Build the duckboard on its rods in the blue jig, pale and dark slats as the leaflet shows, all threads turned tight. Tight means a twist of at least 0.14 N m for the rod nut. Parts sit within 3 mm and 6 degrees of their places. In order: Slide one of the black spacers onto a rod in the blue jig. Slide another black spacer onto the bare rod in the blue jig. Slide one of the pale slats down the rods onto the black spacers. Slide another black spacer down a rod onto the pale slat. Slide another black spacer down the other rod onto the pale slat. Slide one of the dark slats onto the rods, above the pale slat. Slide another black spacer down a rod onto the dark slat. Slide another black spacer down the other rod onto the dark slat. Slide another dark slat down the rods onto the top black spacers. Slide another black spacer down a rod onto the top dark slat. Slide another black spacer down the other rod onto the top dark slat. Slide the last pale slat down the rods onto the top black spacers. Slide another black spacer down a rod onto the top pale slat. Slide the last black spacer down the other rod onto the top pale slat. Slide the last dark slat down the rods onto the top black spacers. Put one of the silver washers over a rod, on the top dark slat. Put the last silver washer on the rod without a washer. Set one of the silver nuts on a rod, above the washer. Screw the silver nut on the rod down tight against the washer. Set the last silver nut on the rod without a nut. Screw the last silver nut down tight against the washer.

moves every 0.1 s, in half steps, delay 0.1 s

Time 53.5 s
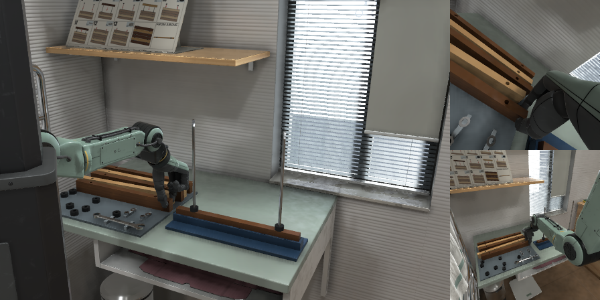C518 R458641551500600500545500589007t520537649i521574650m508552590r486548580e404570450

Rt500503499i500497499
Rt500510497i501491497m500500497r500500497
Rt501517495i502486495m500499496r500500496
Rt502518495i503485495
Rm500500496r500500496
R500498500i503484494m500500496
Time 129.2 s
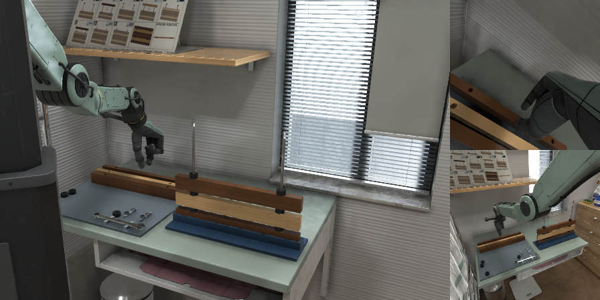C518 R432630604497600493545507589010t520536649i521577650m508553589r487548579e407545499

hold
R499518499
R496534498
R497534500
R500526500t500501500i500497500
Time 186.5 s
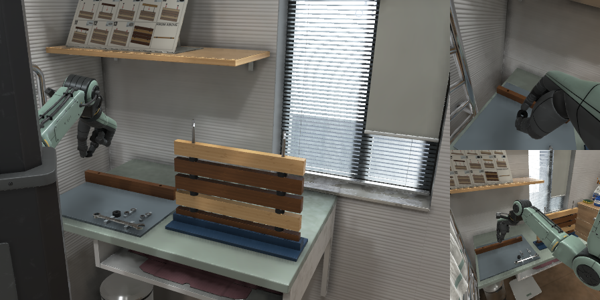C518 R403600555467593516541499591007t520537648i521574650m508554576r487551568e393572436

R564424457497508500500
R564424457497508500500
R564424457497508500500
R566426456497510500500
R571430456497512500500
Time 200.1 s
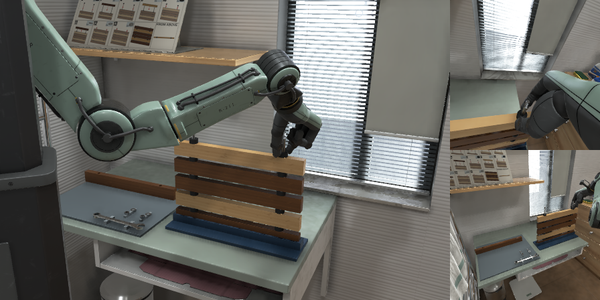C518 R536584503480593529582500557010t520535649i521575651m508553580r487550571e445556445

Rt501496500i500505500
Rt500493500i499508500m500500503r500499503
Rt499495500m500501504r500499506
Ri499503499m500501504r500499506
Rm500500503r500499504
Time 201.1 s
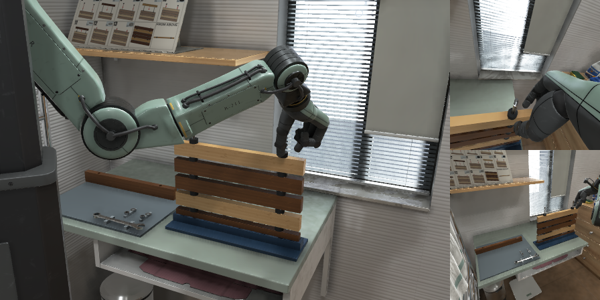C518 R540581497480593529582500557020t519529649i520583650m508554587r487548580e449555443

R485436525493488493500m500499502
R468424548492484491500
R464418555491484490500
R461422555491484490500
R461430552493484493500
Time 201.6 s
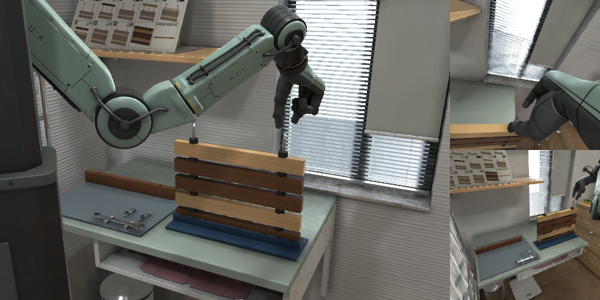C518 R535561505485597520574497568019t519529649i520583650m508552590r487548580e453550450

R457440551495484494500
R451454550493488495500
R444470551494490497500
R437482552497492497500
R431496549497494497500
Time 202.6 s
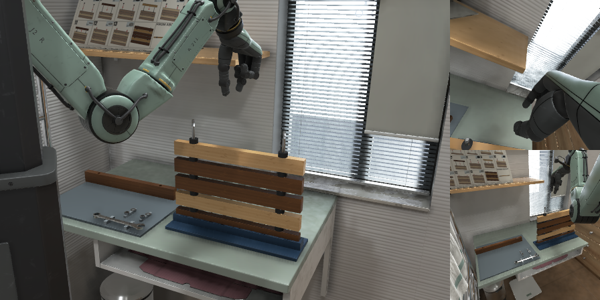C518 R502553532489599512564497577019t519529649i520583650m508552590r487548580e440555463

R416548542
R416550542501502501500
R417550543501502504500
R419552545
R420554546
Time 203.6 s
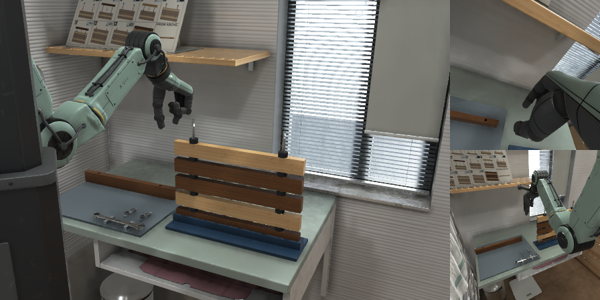C518 R458583557488599513565498576019t519529649i520583650m508552590r487548580e409567459

R434568550499492496500
R437570550496490496500
R440574550496490496500
R444574551497490494500
R444576551496488493500
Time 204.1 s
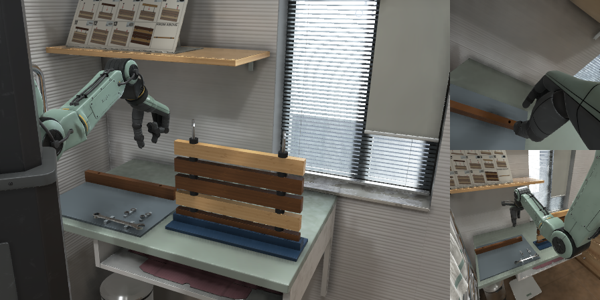C518 R440602571491599508559499581019t519529649i520583650m508552590r487548580e403567461

R445576553495488491500
R447576551496488493500
R448572550496488493500
R453562543497488494500
R465546532499492496500
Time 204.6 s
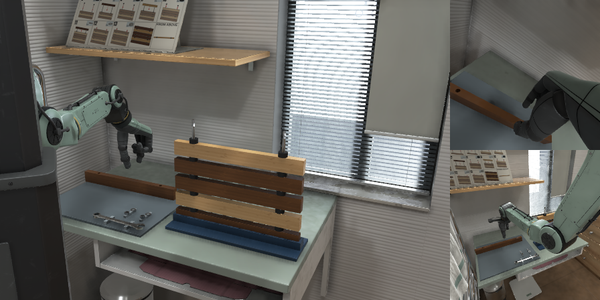C518 R424625587499600501548500588019t519529649i520583650m508552590r487548580e399563474

R481528520499496499500
R493512510
hold
hold
hold
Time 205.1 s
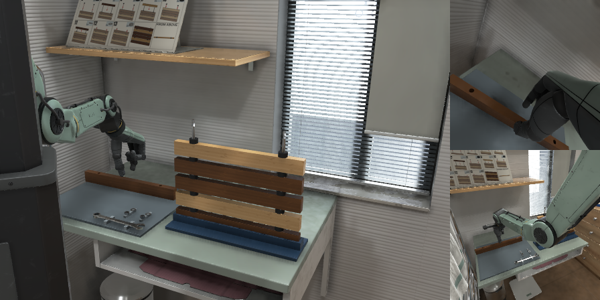C518 R420631590500600500545500589019t519529649i520583650m508552590r487548580e399561477

hold
R503516500
R503532500
R503534500
R501526501501500499500t500503499i500499500
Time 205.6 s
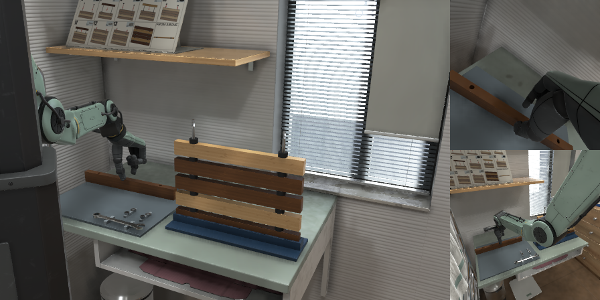C518 R420635590500600500545501589019t519529649i520583650m508552590r487548580e399561478

R500524500t500507499i500496500
R500522500t500506500
R500512500i500496500
R500504500t500503500i500496500
Rt500504500i501496500
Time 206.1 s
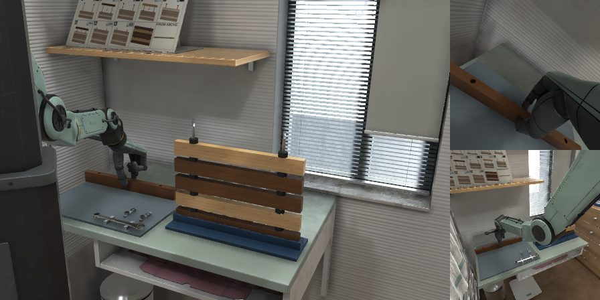C518 R420641590500600500545500589011t519535649i520579650m508552590r487548580e399560479

Rt500499500i501496500
Ri500496500
Ri500496500
Ri500496500
Ri500495500
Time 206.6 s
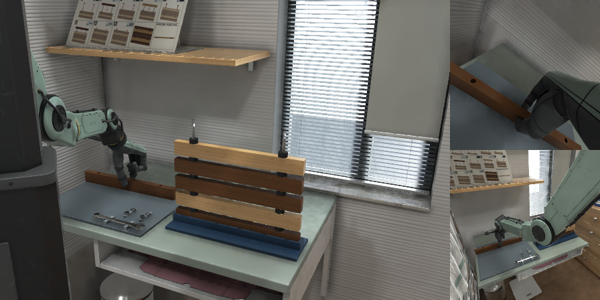C518 R420641590500600500545500589009t519534649i521573650m508552590r487548580e399560479

Rt500503500i500499500
Rt501509498i501494498m500500498r500500499
Rt501515496i502488495m500499496r500500496
Rt502518495i503483494
Ri503483494m500500496r500500496
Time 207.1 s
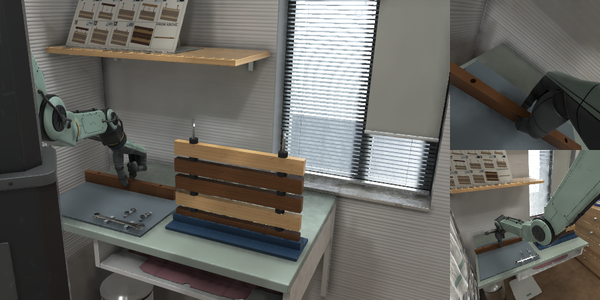C518 R420641590500600500545500589005t520537648i521571650m508552586r487548576e399560479

R500488500i503483494m500500496r500500497
R500460500m500500496r500500497
R501430499m500500496r500500497
R506412492m500500496r500501497
R515410478
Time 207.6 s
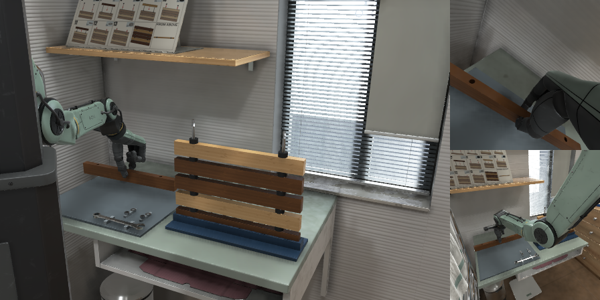C518 R421628590500600501545499589005t519537649i522571650m509552580r487549572e399562475

R529416460m500500497r500501497
R539422445
R545424440m500501498r500501498
R547426438
R551428440497498500500m500502499r500502499
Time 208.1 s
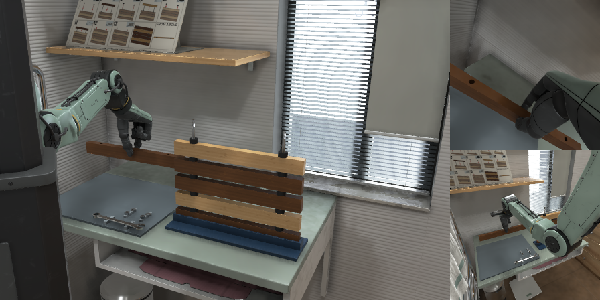C518 R430608577500600501546499589005t519537649i522571650m509553577r487550568e400566466

R556428443
R562430446
R566434448
R570436449
R576438452
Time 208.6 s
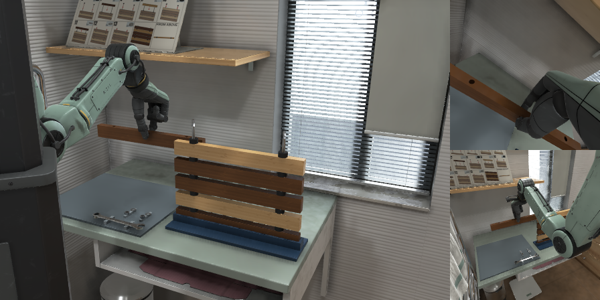C518 R448588560500600501545499589006t519537649i522571650m509554576r487552568e406567460

R580440454
R578440455
R578440455
R580440457500498500500
R580440457
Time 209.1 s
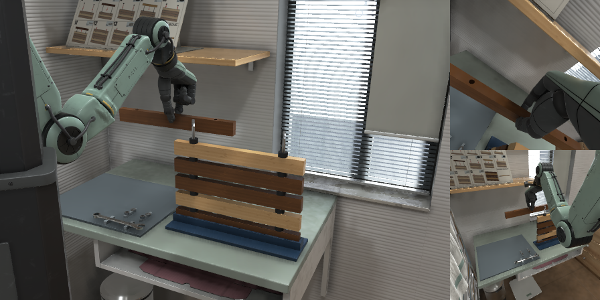C518 R469572547500600501544499590006t519537649i522571650m509554576r487552568e417564462

R578440455
R577440457497500500500
R578446455
R581458450
R583476446
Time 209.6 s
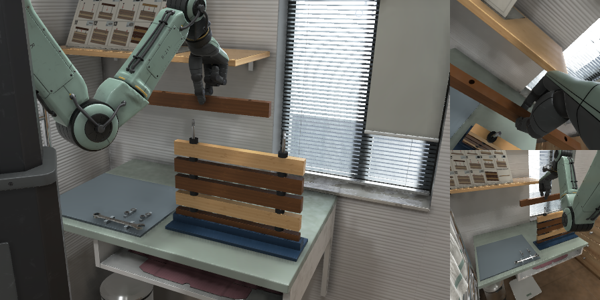C518 R489558536500600500544500590006t519537649i522571650m509554576r487552568e430559465

R579504444499502499500
R570522446499504499500
R554524456500504500500
R537516472
R516508488
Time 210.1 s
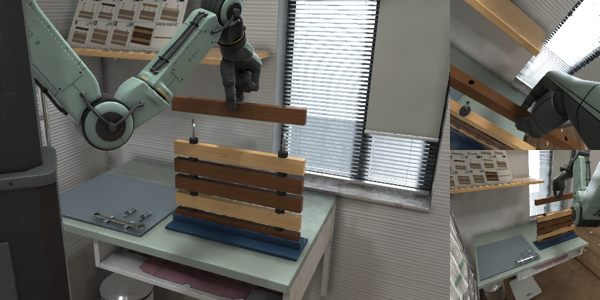C518 R508561522500600500546500589006t519537649i522571650m509554576r487552568e440556459

R503502497
hold
hold
R497500494
R495502488
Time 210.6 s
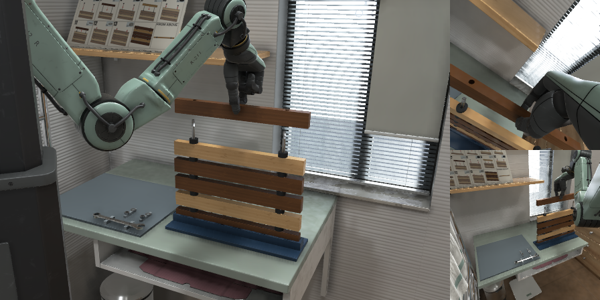C518 R509562521500600500546500589006t519537649i522571650m509554576r487552568e440556458

R493502487499500499500
R493500487
R495500488
R498500491
R499500496
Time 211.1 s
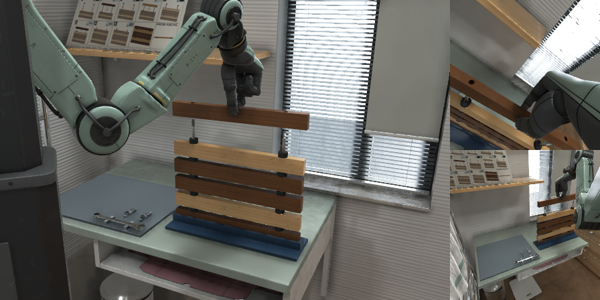C518 R507562518501600499546500589006t519537649i522571650m509554576r487552568e438558456

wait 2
R499500501
hold
R499502499499500501500t503517495
hold
R500500500
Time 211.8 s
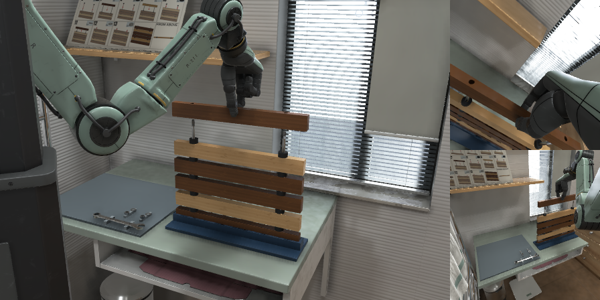C518 R507563517500600499546501589006t519537649i522571650m509554576r487552568e438558456

hold
hold
R500500500500502500500
R500504500
R499508501501502499500
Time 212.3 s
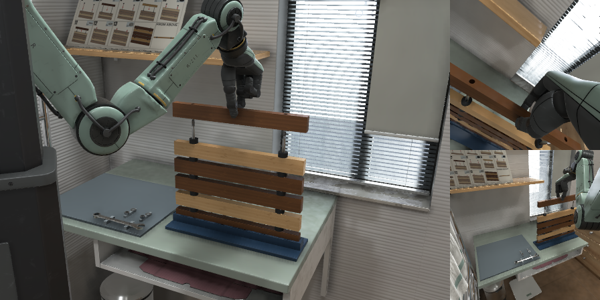C518 R507564517500600499546501589006t520537649i522571650m509554576r487552568e438558456

R499510499
R499510499
R500510500
hold
hold
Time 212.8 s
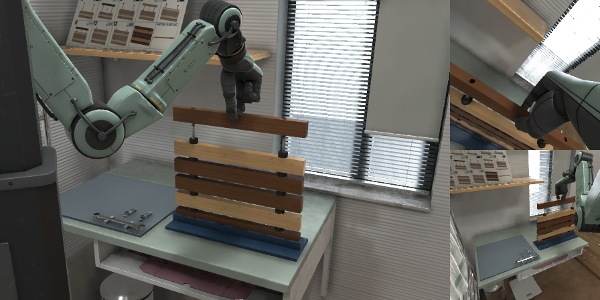C518 R507566517501600499547500588006t520537649i522571650m509554576r487552568e436559455

hold
hold
hold
R499518499
R500538497
R500546497
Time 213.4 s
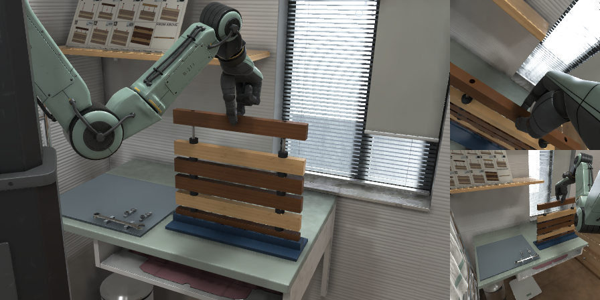C518 R507569517501600499547500588006t520537649i522571650m509554576r487552568e435560455

R500544500t502513496i502488496
R500530500t501505499i501496499
R500512500t500499500i500501500
R500500500500500500500
Rt500499500
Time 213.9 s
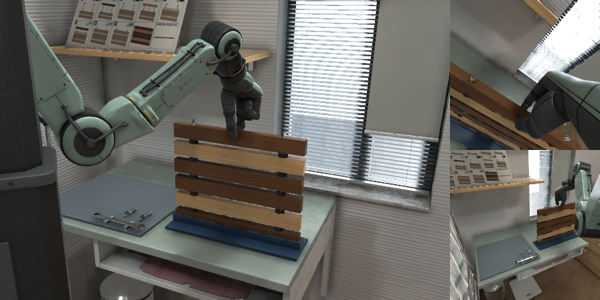C518 R507577517500600499547501588009t520536649i522573650m509554576r487552568e432562453

Rt500499500i500501500
Rt500497500i499503500
Rt500493500i498509500m500499503r500499503
Ri498509500m500499504r500499506
Rt500497500i499506500m499499509r500499506
Rm499500505r500499506
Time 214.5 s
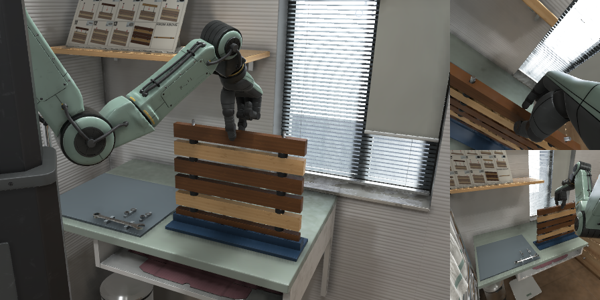C518 R507577517500600499547501588019t519529649i520582650m508553581r487550573e432562453

Rt500498501i500504501
Rt500488502i499515502m500500502
Rt500474502i499526502m500500503r500499502
Rt501467499i500534498r500499503
Rt501472497i501525496m500500503
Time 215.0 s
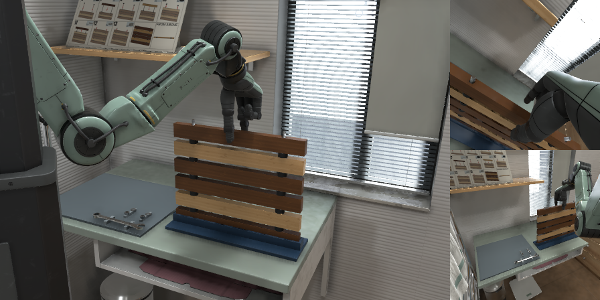C518 R507577517500600499547501588058t519505651i519610652m508553586r487549578e432562453

Rt500482496i501515496m500500503
Ri500506498
hold
Rt500499500
hold
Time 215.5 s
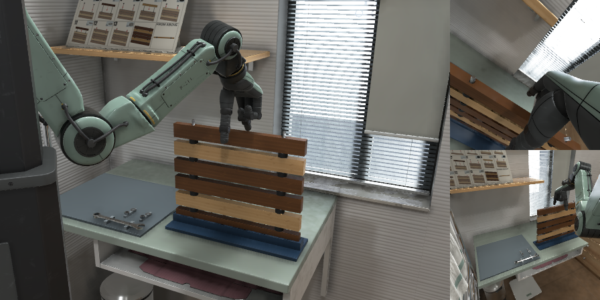C518 R507577517500600499547501588082t520487647i520622649m508553589r487549579e432562453

hold
hold
R500482500t500502501i500497501
R497462500t500506501i500493501
R491454502500502500500t500509501i500491500
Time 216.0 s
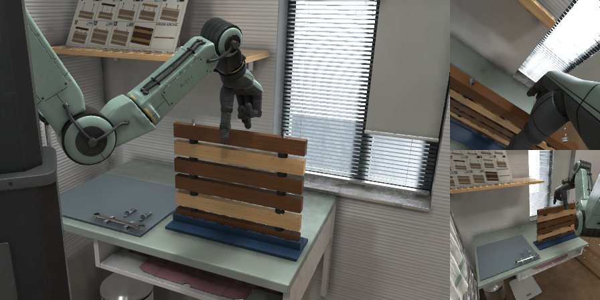C518 R507574517501600499547500588079t520488648i520620650m508553589r487549579e432562453

R484458506t500510501i500490500
R470468511500504500500t500510500i500491499
R455480516499508501500t500510500i500490500
R441486522499510501500t500511500i500490494
R434486525500512500500t499509498i500490489
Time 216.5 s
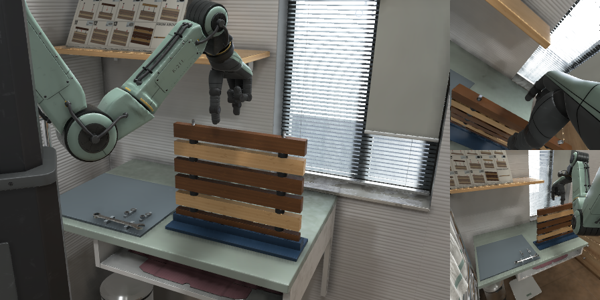C518 R497565521500600499552501585052t520506649i520601649m508553589r487549579e430562456

R431488525500514500500t500510491i502490484
R431490525500512500500t501510485i502491486
R430496524501512501500t502510482i502491492
R430500524501514501500t502508488i501491497
R430506521499516501500t501509494i501490499
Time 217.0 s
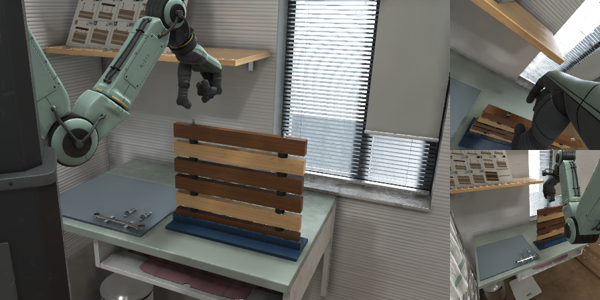C518 R480563527501600500562500579029t522522632i522586631m508553589r487549579e421564458

R428510520499518501500t500509499i501489500
R430518518500518500500t500508500i501495500
R433522515500518500500i500496500
R439528513501518501500t500506500i500498500
R443532512501516501500t500500499i500499500
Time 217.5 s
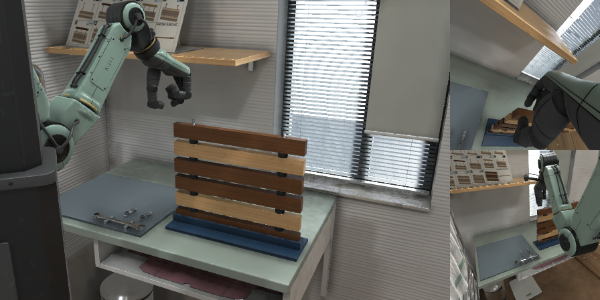C518 R461568533501600500575500566012t522533629i524575630m508553589r487549579e409568456

R447538510500514500500t501501498i501495498m500500499r500500499
R453544511500512500500t500500499i500499500m500500501r500500501
R458552511500510500500t500504500
R463560513500510500500r500500501
R468564513501506501500t500502500i500498499m500500499r500500499
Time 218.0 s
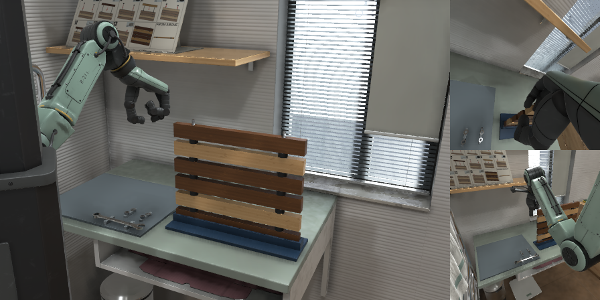C518 R447582536501600500583500555007t522537628i524574631m508553590r487549580e399571448

R474568510501504501500t500500501i500501500m500499500r500499500
R480570510t500501500i500501500
R484572509m500500501
R486570508t500501500
R486572508500502500500r500501500
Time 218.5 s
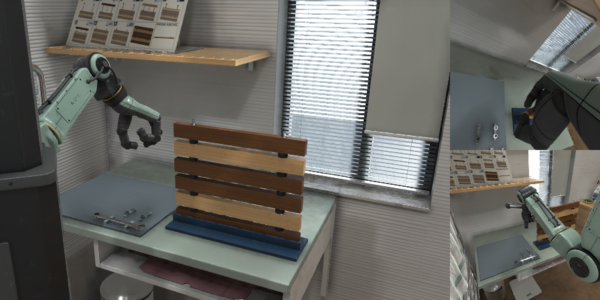C518 R442599539500600500584500554006t522538628i524574630m508552590r487548580e396572443

R485572511
R485572511
R487570509
R486570508
R486572508
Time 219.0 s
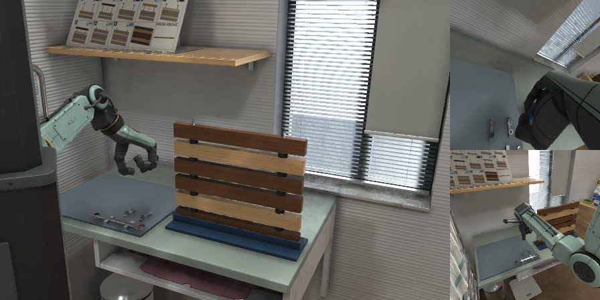C518 R437621542500600499585500553006t522538629i524574630m508552590r487549580e394572439

R487570509
R488564511
R488558508
R491544505
R494528503
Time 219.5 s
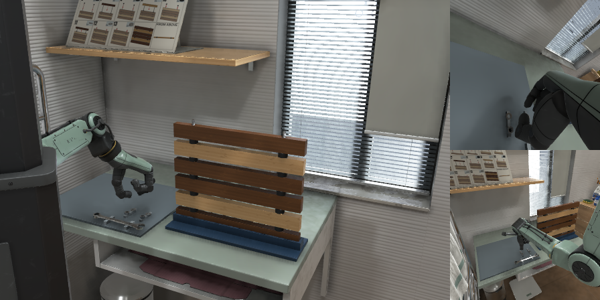C518 R434638544500600499585500553006t522538629i524574630m508552590r487549580e394572441

R496514501
hold
hold
hold
R494518508
R489534515
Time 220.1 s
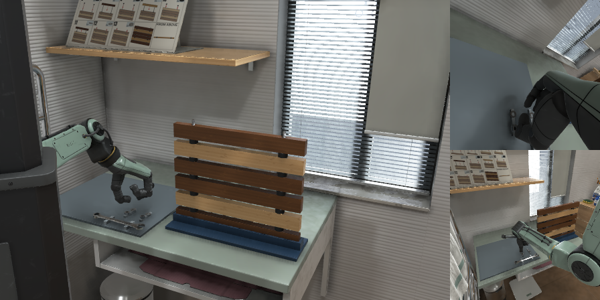C518 R434641545500600500585500553006t522538629i524574630m508552590r487549580e394572442

R492532512500502500500
R495522507
R499518501
R500516500
hold
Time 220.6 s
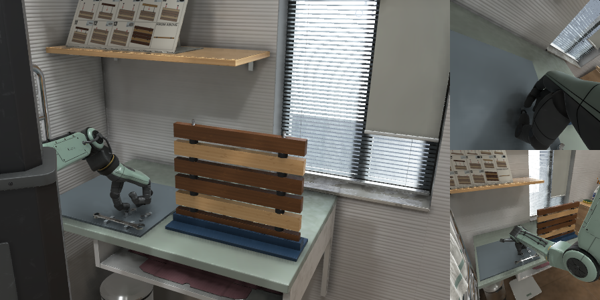C518 R432648547500600499585500552006t522538629i524574630m508552590r487549580e395571445

R500502500
Rt500501500i500499500
Rt500504500i500496500
hold
Rt500504500i501496501
Rt500503500i501496501
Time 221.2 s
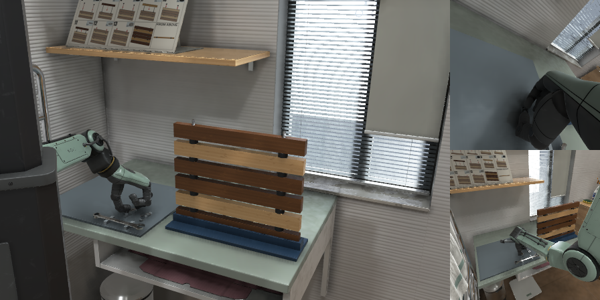C518 R432649547500600500585500552001t522542629i524571630m508552590r487549580e395571445

Rt500500499i500499500m500500499
Rt500502498i500498498m500500496r500500497
Rr500500496
Rt500504498i500496499m500500496
Rm500500496r500500497
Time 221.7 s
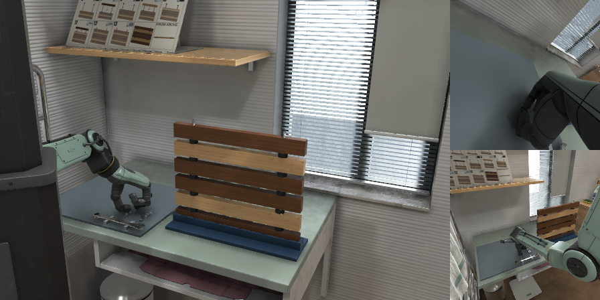C518 R432649547500600500585500552001t522541628i524570630m508552586r487549577e395571445

Rm500500496r500500497
Rm500500496r500500497
Rm500500496r500500497
Rm500500496r500501497
hold
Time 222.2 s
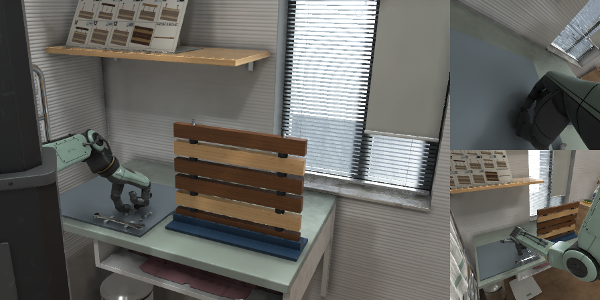C518 R432649547500600500585500552001t522541629i524570631m508553580r487549572e395571445

hold
R500496500m500501499r499501498
R500486500
R500476500
R501466499
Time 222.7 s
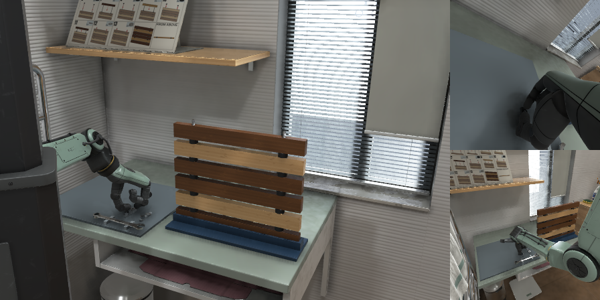C518 R432647547500600500585500552001t522541629i524570631m508553578r486550569e394571445

R505448490500498500500
R512430478500496500500
R523424457500494500500
R531424442500492500500
R535426435500492500500
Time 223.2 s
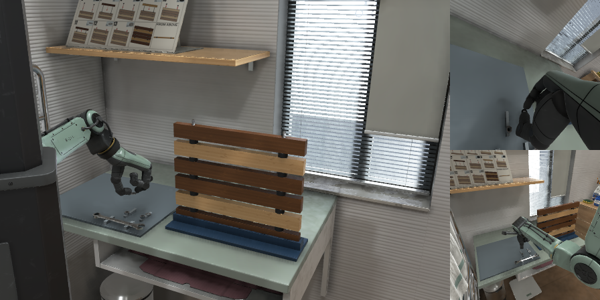C518 R435632542500600500584500555001t522541629i524570631m508554577r486551569e394572437

R540426434500492500500
R544426435497494500500
R548426440497494500500
R556428446
R563428450500496500500
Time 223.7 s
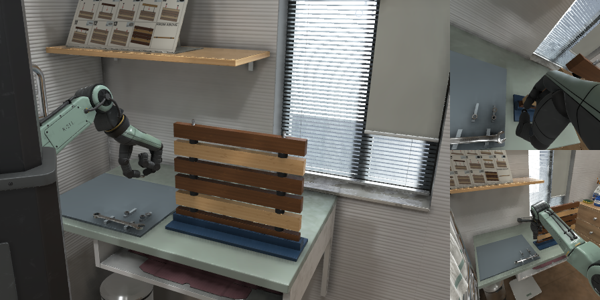C518 R447609523500600501579500561001t522541629i524570631m508554577r486551569e389572425

R568432456
R574434459
R579436465
R582438468
R583438470
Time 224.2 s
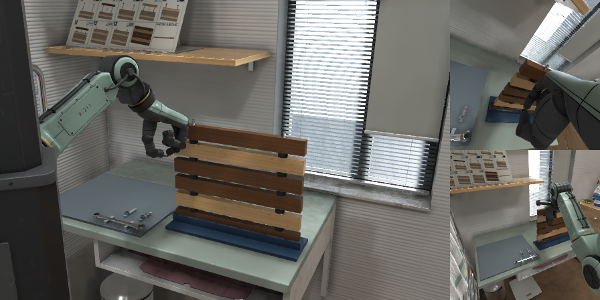C518 R467590511500600501578500562001t522541629i524570631m508554577r486551569e395572434

R583438470
R583438470
R582438471
R583440472499502499500
R587446474
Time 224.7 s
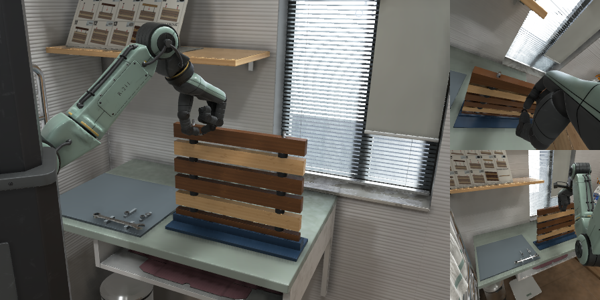C518 R490573503500600501578500562001t522541629i524570631m508554577r486551569e415569444

R594460479499504499500
R601474486
R604492495499506499500
R603506500499508499500
R602518504499508499500t501503499i501496497
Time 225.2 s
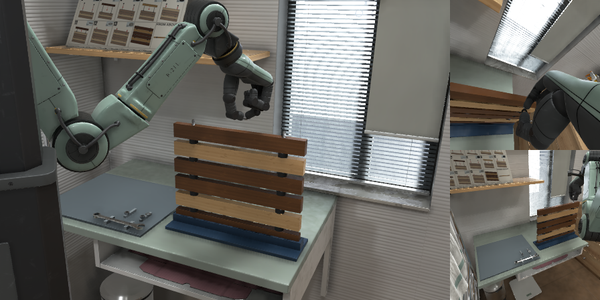C518 R514566498500600500580500559001t522541629i524570631m508554577r486551569e432562449

R596522507501508499500
R575520507
R552514507502506496500
R525508504
R506504503
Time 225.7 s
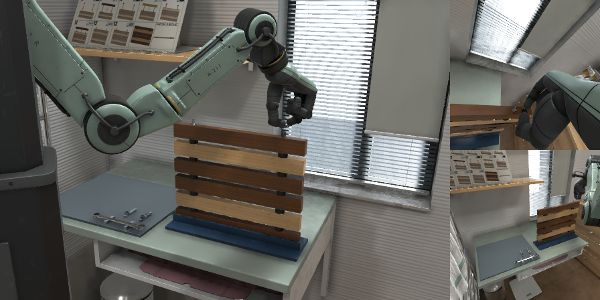C518 R538570499499600500584501554001t523541629i525569630m508554577r486551569e446555452

hold
hold
hold
R500500500
R495502507
